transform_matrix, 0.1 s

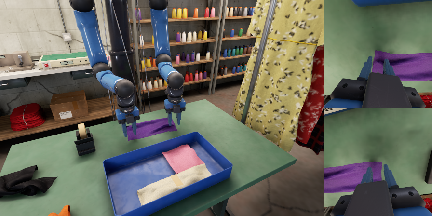R 546 -145 40, -1 0 -100, 0 -100 0, 34. L 560 83 41, 0 0 -100, -24 -97 0, 34. Base. Camera 1226 -285 548, -79 36 -49, 42 91 -1
right matrix: 1.000 -0.004 -0.007 0.546 -0.004 -1.000 0.000 -0.145 -0.007 0.000 -1.000 0.040; gripper: 0.034
left matrix: 0.971 -0.238 -0.005 0.560 -0.238 -0.971 -0.001 0.083 -0.004 0.002 -1.000 0.041; gripper: 0.034
base: 0.000 0.000 0.000

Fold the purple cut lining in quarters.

right matrix: 0.988 0.153 -0.007 0.547 0.153 -0.988 -0.001 -0.145 -0.007 0.000 -1.000 0.041
left matrix: 0.922 -0.387 -0.005 0.559 -0.387 -0.922 -0.001 0.083 -0.004 0.002 -1.000 0.041
